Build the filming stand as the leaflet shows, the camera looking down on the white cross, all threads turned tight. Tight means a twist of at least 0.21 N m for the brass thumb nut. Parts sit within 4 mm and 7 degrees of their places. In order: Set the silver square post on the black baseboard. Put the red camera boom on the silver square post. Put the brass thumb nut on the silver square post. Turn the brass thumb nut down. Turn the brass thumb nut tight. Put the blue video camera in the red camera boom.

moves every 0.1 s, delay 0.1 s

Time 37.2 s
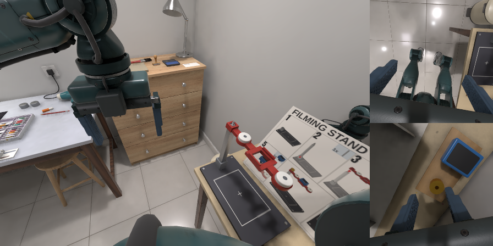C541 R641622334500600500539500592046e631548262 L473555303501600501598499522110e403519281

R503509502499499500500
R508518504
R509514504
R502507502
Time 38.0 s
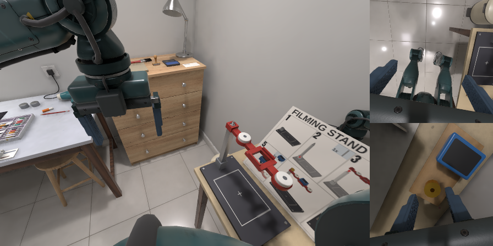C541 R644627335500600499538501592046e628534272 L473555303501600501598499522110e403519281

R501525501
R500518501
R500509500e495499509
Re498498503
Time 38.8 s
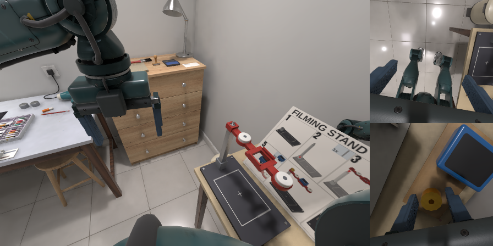C541 R644637335500600499538501592042e624535281 L473555303501600501598499522110e403519281

R500500500500500500467
hold
hold
R497492499
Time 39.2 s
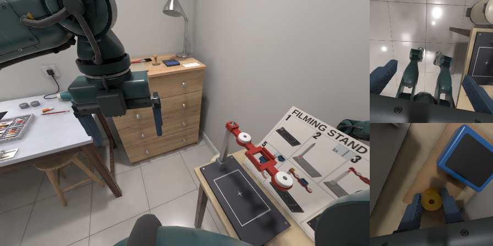C541 R644638335500600499538501593031e624535281 L473555303501600501598499522110e403519281

R495483498
R497475498
R499469500499499500500
R498464501499498500500e503485489
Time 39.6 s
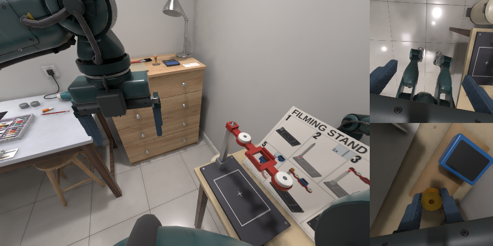C541 R643629335500600499537501593031e627533275 L473555303501600501598499522110e403519281

R497460503500497500500e500478493
R496454505500495500500e498475492
R494449507500493500500
R490447511500491500500
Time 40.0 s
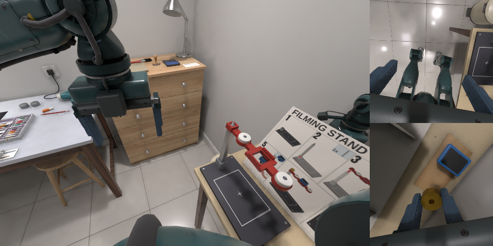C541 R641611337500600499531501595031e627525271 L473555303501600501598499522110e403519281

R487448513500489500500
R483450515500486500500
R479452516500483500500
R475455517500481500500
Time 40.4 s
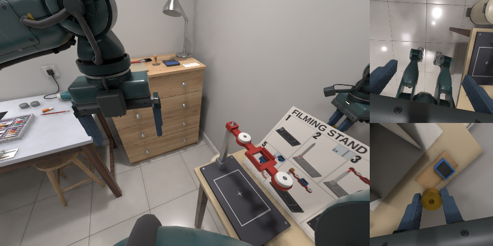C541 R634586344500600499509501600031e623513272 L473555303501600501598499522110e403519281

R470458518500478500500
R465463515500476500500
R460469511500476501500
R456475506500475501500
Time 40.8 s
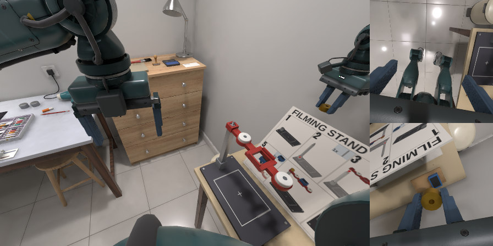C541 R619569351500600499474501597031e617505276 L473555303501600501598499522110e403519281

R453481501500475500500
R450487495500476500500
R448492490500476500500
R448496486500477500500
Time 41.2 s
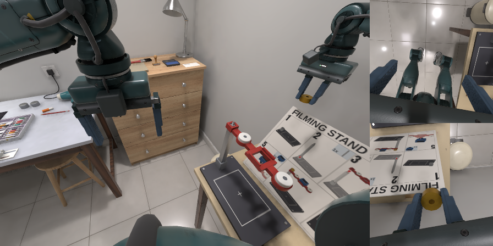C541 R596563349501600499440501580031e613499277 L473555303501600501598499522110e403519281

R448499484500478501500
R448501483500479501500
R448503483500480500500
R447504484500480500500
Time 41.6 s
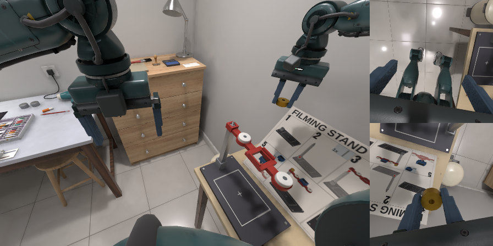C541 R573563342501600500417501556031e609495278 L473555303501600501598499522110e403519281

R447504486500479501500
R448503491500479501500
R451502497500480501500e480500523
R459502502500483501500e484506524
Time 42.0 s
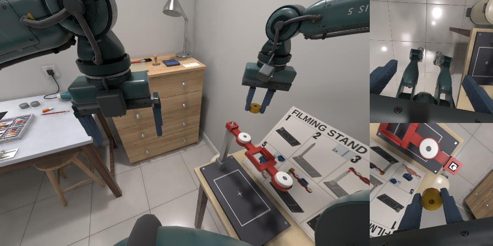C541 R550564338501600500404501527031e601492286 L473555303501600501598499522110e403519281

R470503505500487501500e487507520
R481503505500492501500e491506514
Re497504506
R499500501
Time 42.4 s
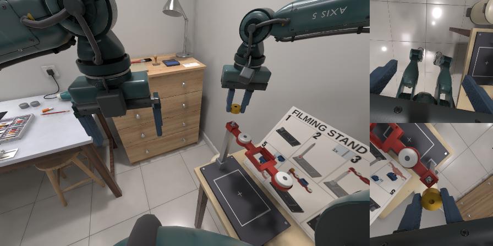C541 R541566340500600499401500513031e597494292 L473555303501600501598499522110e403519281

R501499500500500500500
hold
R500500501
R500503497501500500500
R501509489502500501500
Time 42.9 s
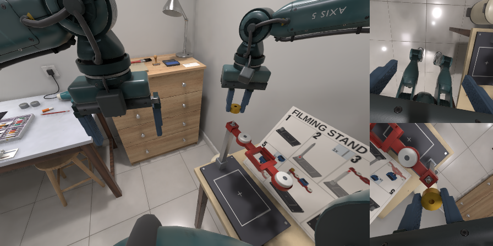C541 R541566340500600500401500513031e597494291 L473555303501600501598499522110e403519281

R501513487
R501513493500500501500
R500511498
R500508500
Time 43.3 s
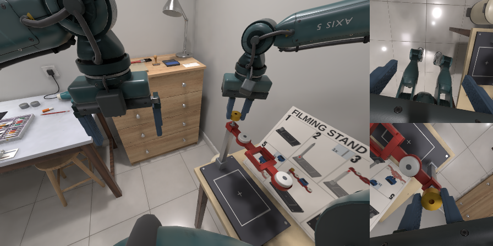C541 R542571336499600501401499513031e599496291 L473555303501600501598499522110e403519281

R500506500
R500505500
R500505500
R500505500
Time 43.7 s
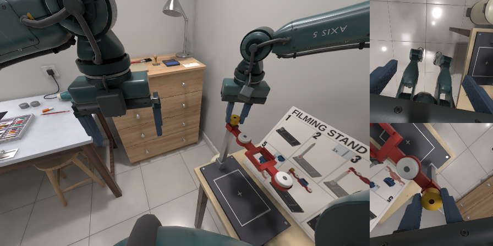C541 R542574336499600501401499513031e599497291 L473555303501600501598499522110e403519281

R500504500
hold
hold
R500501501500522501500e500499499
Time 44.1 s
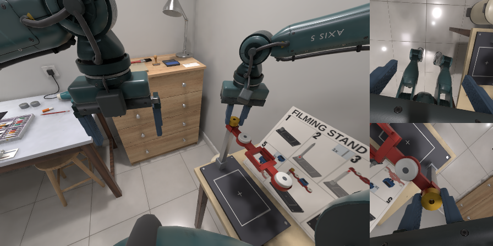C541 R542575336499600501401499513031e599497292 L473555303501600501598499522110e403519281

R499501501500544501500e501500500
R499501501500551501500e500500500
R499501501500551502500e501501500
R499501501500552502500e501500499
